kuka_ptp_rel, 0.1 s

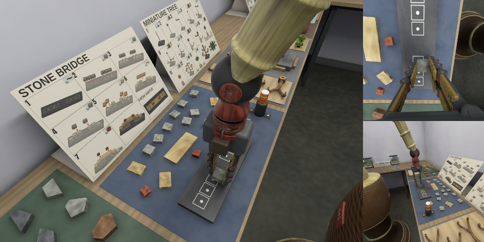R joints -7 15 38 105 -1 21 -84, 485 58 61, 1 -1 -100, -100 -5 -1, 29. Torso joints 265. Base. Camera 397 365 545, 39 -60 -70, -86 -51 -4

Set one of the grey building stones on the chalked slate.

PTP_REL {A1 -2.30, A2 0.81, A3 -0.35, A4 -1.13, A5 -0.08, A6 0.77, A7 2.54}
GRIP(22.6)
